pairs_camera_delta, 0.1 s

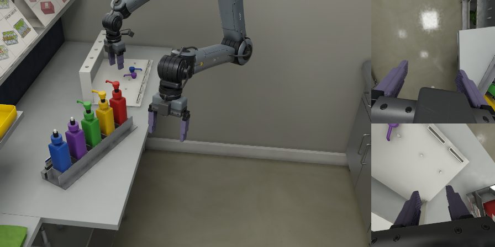R -321 -276 2029, -1 80 60, 73 41 -54, 48. L -55 27 1341, -8 88 46, -92 -25 32, 94. Base. Camera 1183, 1 -80 -60

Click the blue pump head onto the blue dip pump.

R: position x=+8 y=-14 z=+51 rotation rx=-0.1 ry=+9.3 rz=+7.6 | L: position x=+0 y=+0 z=+0 | base forward=+0 left=+0 turn_left=+0.0
